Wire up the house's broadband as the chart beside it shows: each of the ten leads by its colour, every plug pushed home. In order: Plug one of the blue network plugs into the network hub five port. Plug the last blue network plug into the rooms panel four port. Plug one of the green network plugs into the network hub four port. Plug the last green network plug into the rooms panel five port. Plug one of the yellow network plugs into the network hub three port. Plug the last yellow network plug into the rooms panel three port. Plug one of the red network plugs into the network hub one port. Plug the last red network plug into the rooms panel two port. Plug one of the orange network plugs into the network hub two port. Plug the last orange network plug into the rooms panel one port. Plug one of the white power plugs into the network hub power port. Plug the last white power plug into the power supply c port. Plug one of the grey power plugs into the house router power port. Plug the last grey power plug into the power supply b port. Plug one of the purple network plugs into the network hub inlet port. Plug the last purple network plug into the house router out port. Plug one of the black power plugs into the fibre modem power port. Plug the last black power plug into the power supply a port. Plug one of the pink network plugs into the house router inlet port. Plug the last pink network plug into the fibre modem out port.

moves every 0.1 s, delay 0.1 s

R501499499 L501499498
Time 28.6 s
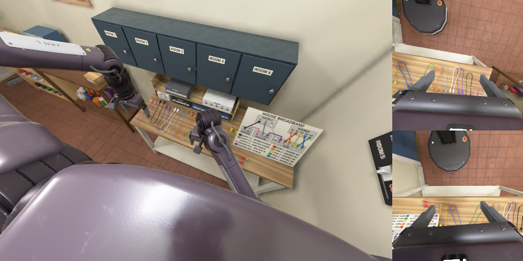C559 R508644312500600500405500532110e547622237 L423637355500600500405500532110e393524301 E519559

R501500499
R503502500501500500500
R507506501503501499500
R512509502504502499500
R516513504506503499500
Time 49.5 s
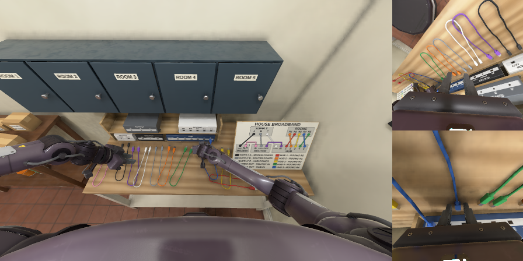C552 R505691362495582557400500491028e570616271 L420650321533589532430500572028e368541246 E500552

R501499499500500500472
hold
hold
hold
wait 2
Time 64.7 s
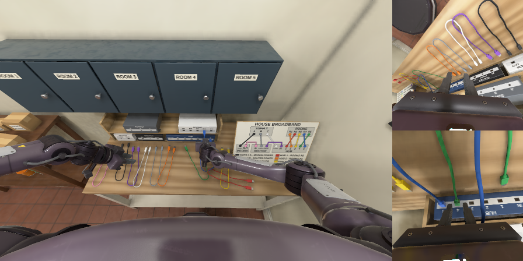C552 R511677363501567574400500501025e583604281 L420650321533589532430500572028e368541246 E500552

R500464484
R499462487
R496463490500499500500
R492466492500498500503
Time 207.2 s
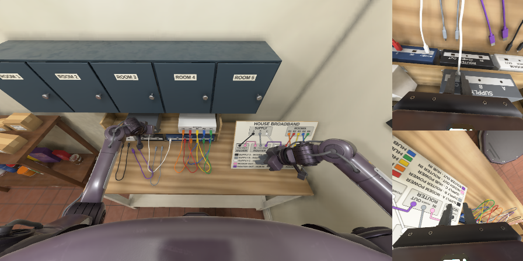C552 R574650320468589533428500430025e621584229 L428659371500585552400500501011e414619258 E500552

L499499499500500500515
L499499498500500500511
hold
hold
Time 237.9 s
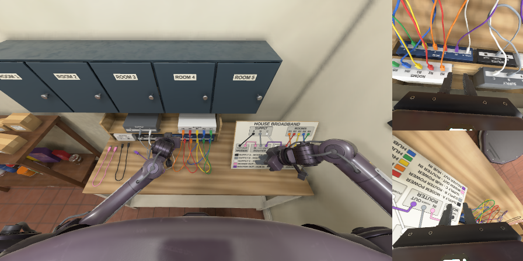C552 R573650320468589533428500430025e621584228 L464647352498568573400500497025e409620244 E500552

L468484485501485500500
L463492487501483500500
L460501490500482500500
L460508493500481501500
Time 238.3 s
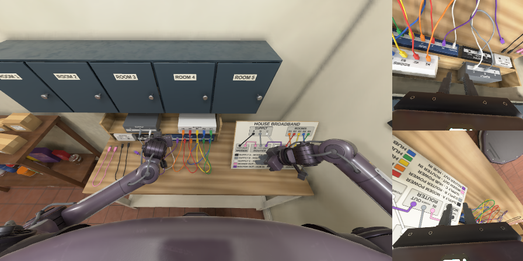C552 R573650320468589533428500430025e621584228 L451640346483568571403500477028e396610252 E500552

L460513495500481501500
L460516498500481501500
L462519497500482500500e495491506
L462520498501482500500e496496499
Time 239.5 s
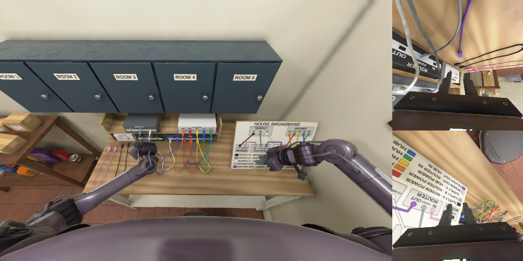C552 R574650319468589533428500430025e621584227 L407671348439567542444500417028e401613256 E500552

L496506501500498500500
hold
hold
hold
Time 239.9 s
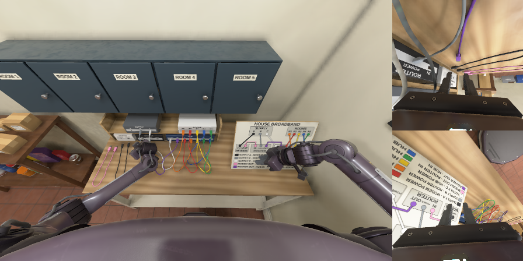C552 R573650319468589533428500430025e621584227 L405675349437567539447499415028e404615256 E500552

hold
L499499499
L496505501
L491517505501499499500
L489525506
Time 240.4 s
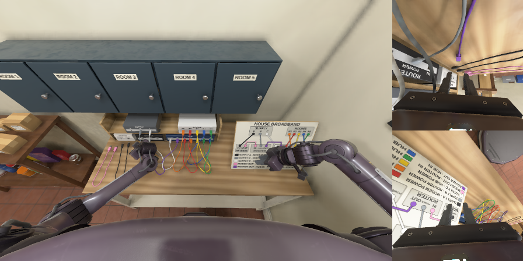C552 R573650319468589533428500430025e621584227 L404677350437567539447500415028e405615256 E500552

L490526505
L493522503
L496518501
L498513500501499500500e506501504
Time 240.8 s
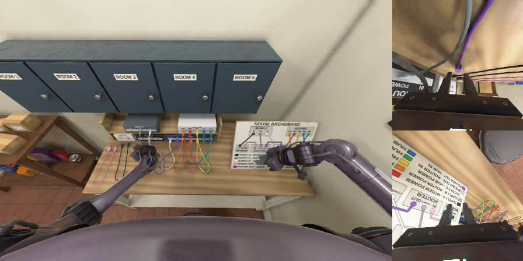C552 R573650319468589533428500430025e621584227 L400688353437567539448500415028e411618255 E500552

L500509499
L499505499500500500500
hold
L499500499
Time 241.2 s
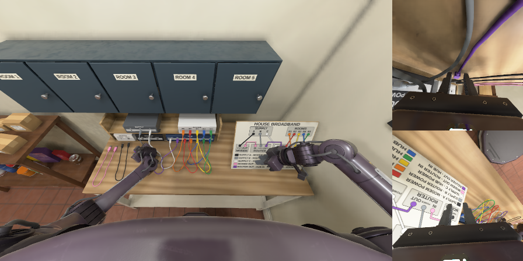C552 R573650319468589533428500430025e621584227 L400691353436567539449501414028e413619256 E500552

hold
L499499499500500500472
hold
hold
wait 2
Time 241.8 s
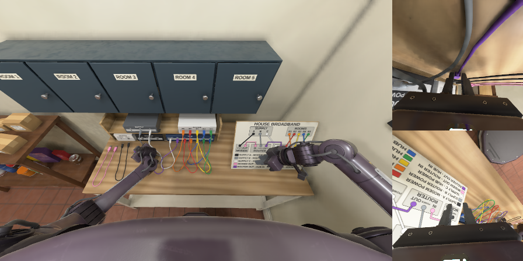C552 R573650319468589533428500430025e621584227 L400691353437567539448501414014e413619256 E500552

hold
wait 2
L499485499500501500500
L499471498500503500500
L499466496500507500500
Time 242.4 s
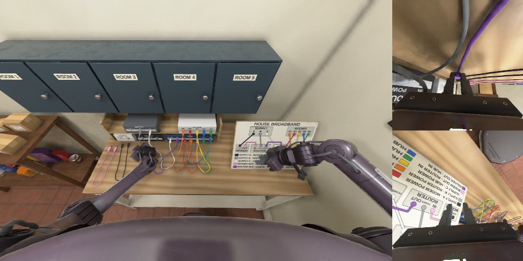C552 R573650319468589533428500430025e621584227 L400687352437567540447501415014e411618255 E500552

L498469494500511500500
L498471493500514500500
L500474492500517500500
L502475492500518500500
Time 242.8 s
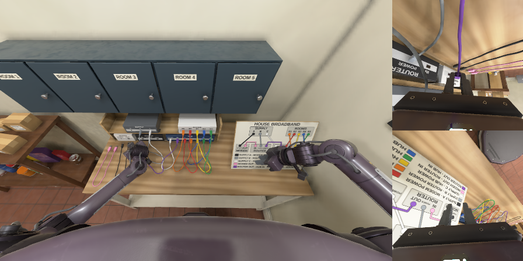C552 R574650319468589533428500430025e621584227 L400673350445567550433500426014e401615246 E500552

L504475492500519500500e481488468
L506476492500519500500e483487469
L508477492500519499500e488488471
L510478493500519499500
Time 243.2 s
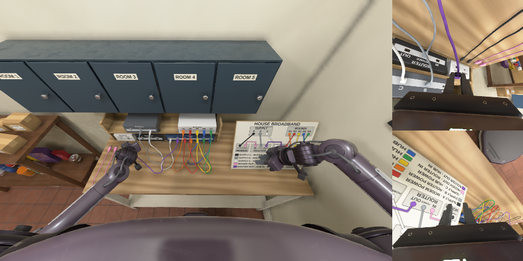C552 R574650320468589533429500430025e621584228 L402663347462567563415500448014e392609232 E500552

L512480494500519500500
L518483496500519500500
L524486499500519500500
L530490504500518500500
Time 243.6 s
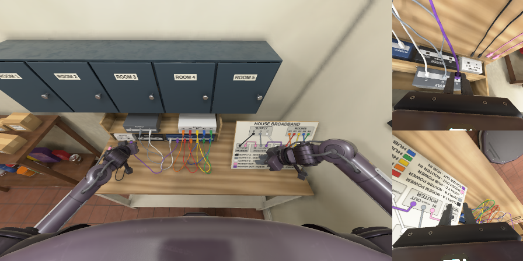C552 R574650320468589533428500430025e621584228 L409654345481567572403500475014e388604222 E500552

L534493509500517500500
L536496515500514500500
L535498520500510499500
L530504522500506499500
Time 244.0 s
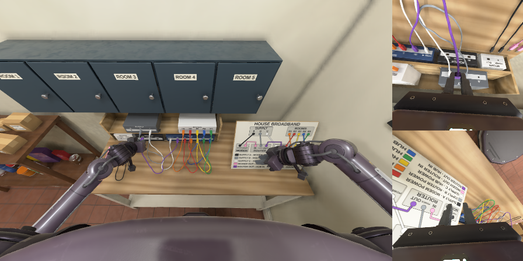C552 R574650320468589533428500430025e621584228 L424652350498568574400500497014e389606226 E500552

L523512521
L515522515500501500500
L507530508e508506513
L502536503
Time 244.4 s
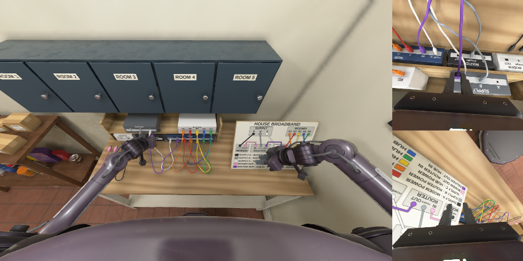C552 R573650319468589533428500430025e621584227 L433661359501568573400500502014e396612236 E500552

L499537501
L498535502
L498531504
L498525506
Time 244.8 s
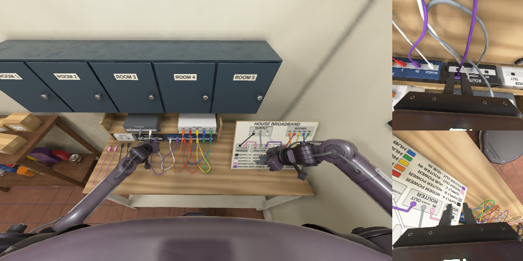C552 R574650319468589533428500430025e621584227 L433675360501568574400500501014e399614238 E500552

L497518506
L498511505
L499506503
hold
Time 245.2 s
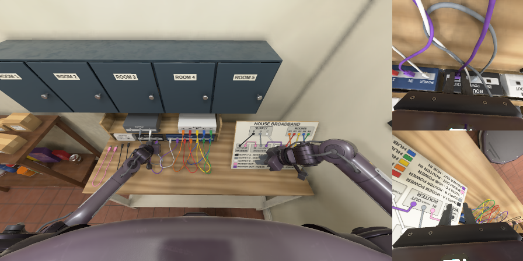C552 R573650319468589533428500430025e621584227 L433682363501568574400500501014e402616242 E500552

L499500500
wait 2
L500499501499499500500
L501498504
L500498507499499500500
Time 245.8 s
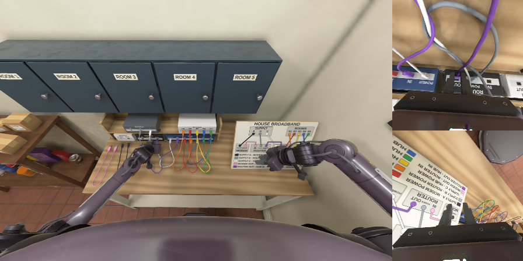C552 R573650319468589533428500430025e621584227 L433682364501568573400500501014e403617243 E500552

L499499508
L499498509
L500499511
L500499509
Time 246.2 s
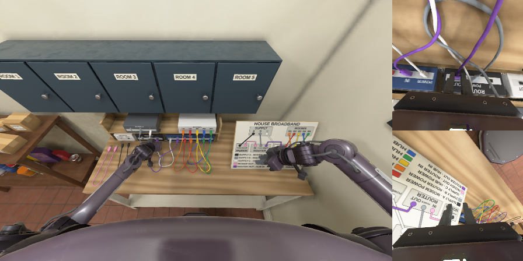C552 R573650320468589533428500430025e621584228 L433682367500569572400500500014e405617246 E500552

L500499509
L499499508
hold
L499499504
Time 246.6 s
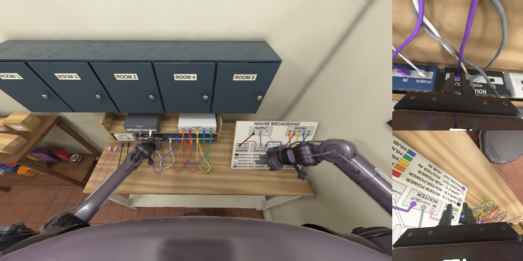C552 R574650320468589533428500430025e621584228 L433682369500570572400500500014e405617248 E500552

L499499503
hold
hold
hold
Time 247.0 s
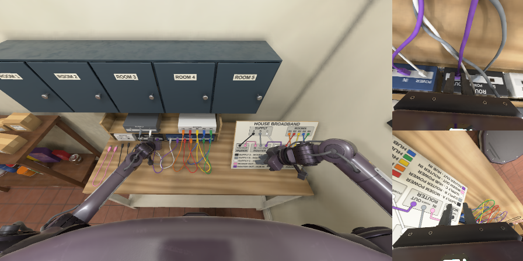C552 R574650320468589533428500430025e621584228 L433682369500570572400500500014e405617247 E500552

L500499501
L499500499500500500515
L499500498500500500511
hold
hold
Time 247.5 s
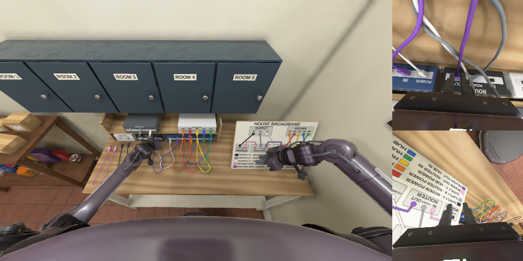C552 R574650319468589532428500430025e621584227 L433682368500570572400500500014e405617246 E500552

hold
hold
hold
hold
L500488488
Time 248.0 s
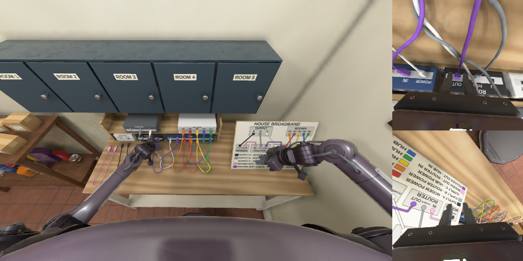C552 R573650319468589533428500430025e621584227 L433682368500570572400500500025e405617246 E500552

L499476476
L499469475e481490480
L499467479
L499465484
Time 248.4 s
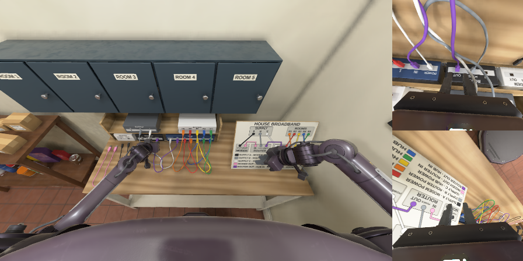C552 R573650319468589533429500430025e621584227 L433670358500569572400500500025e397613237 E500552

L499463487
L499462489
L499464489
L500473488
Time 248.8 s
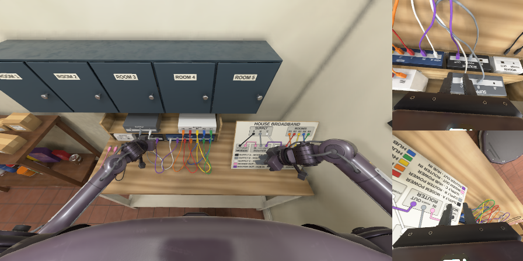C552 R574650320468589533428500430025e621584227 L433656354500569572400500500025e394611233 E500552

L500486486
L499500484
L499510484
L499513486
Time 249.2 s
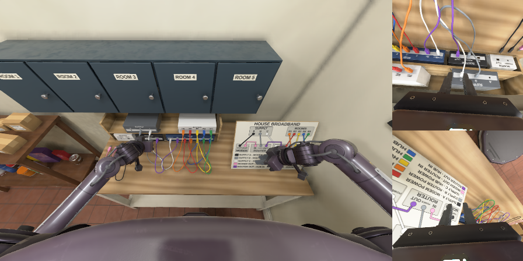C552 R574650320468589533428500430025e621584228 L433652348500570572400500500025e392609229 E500552

L499512490
L500507495
hold
hold
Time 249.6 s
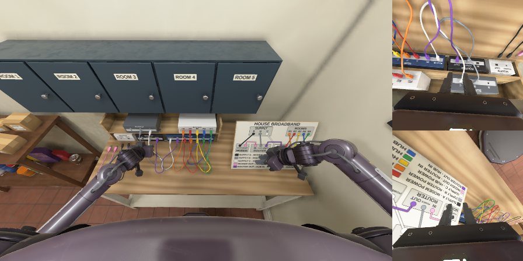C552 R574650320468589533428500430025e621584228 L433656344500570572400500500025e390607226 E500552

hold
hold
L500499499
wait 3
B500503500
B500511500
L499500499 B501522499
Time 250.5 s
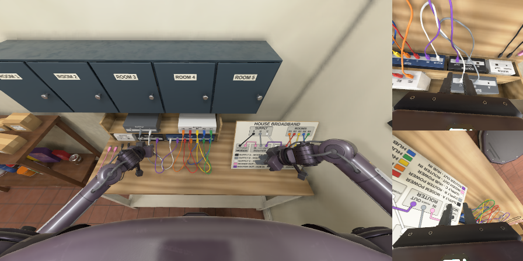C552 R573650320468589533428500430025e621584228 L432656344500570572400500500025e390607226 E500552

B501534498
B501544498
B500552499
B501558498
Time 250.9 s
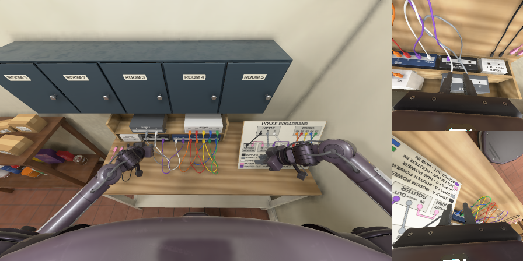C552 R572650320468589533429500430025e620584228 L432656344500570572400499500025e389607225 E500552

B501561498
B501562497
B501561498
B501558498
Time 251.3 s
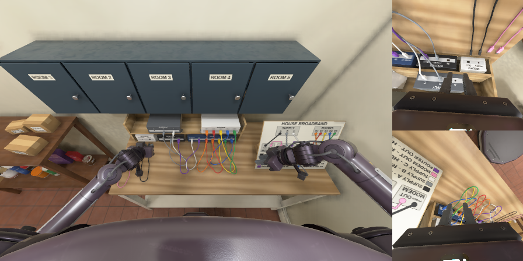C552 R574650320468589533428500430025e621584228 L433656344500570572400500500025e390607226 E500552

B501551498
B501544498
B501534499
B500523499
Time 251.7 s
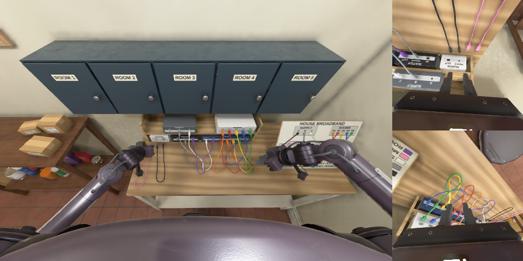C552 R574650320469589533428500430025e622584228 L433656344500570572400500500025e392607226 E500552

B500512499
hold
hold
hold
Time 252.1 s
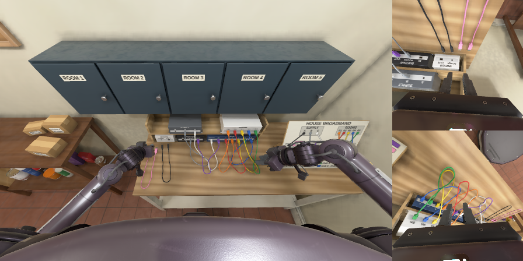C552 R574650320468589533428500430025e622584228 L434656344500570572400500500025e391607226 E500552

hold
hold
hold
hold
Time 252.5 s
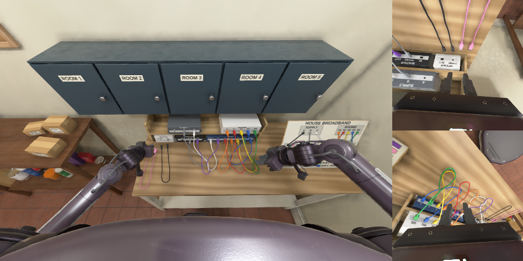C552 R573650320468589533428500430025e621584228 L433656344500570572400500500025e390607226 E500552

hold
L501501501
L504512508497497500500
L508523515493493499500
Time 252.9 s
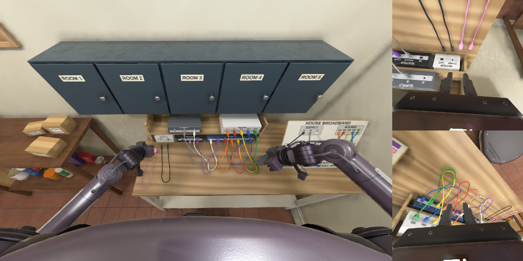C552 R574650320468589533428500430025e621584228 L433656345500570572400500500025e390607226 E500552

L511528519492492499500
L512528519492493499500
L511525516493494499500
L509520513494494499500
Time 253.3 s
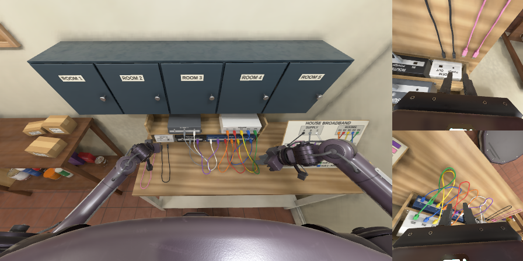C552 R574650319468589532428500430025e621584227 L438669353493578562401500488025e404617239 E500552

L506514509495496500500
L503509505497498500500
L501504502
hold
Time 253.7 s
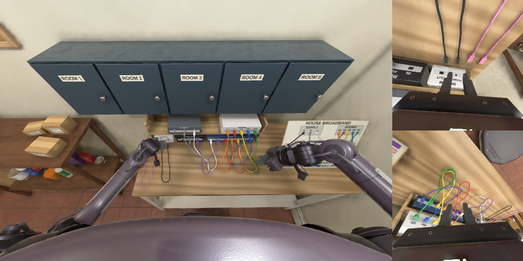C552 R573650319468589533428500430025e621584227 L440675357490582557401500483025e408619244 E500552

hold
hold
hold
L498512506500499499500
L497524512
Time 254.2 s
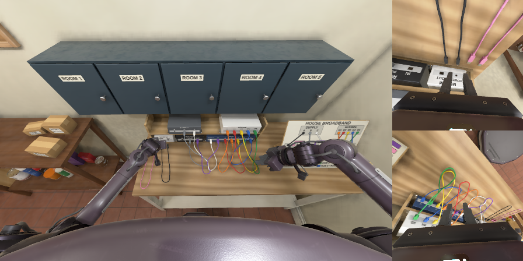C552 R573650319468589533428500430025e621584227 L440676358490582557401500483025e408619245 E500552

L497526512500499500500
L497523509500499500500
L499520505
L499516502
